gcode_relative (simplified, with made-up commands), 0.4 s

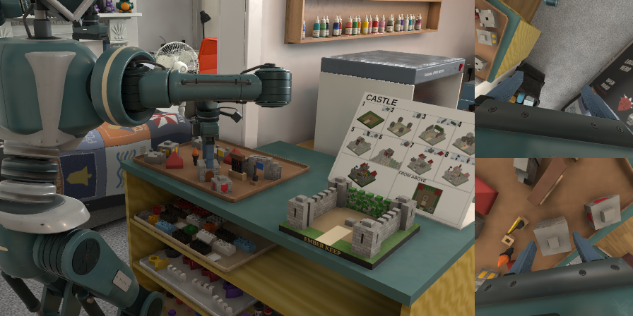R 338 -273 865, -1 0 -100, -83 -56 1, 69. L 478 233 1102, 0 0 -100, 0 100 0, 110. Base. Camera -820 -830 1322, 88 35 -33, 38 -93 2

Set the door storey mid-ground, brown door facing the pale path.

T1 G91 G1 X0.0 Y0.2 Z-18.6 A0.0 B-0.2 C-0.2 S69.1
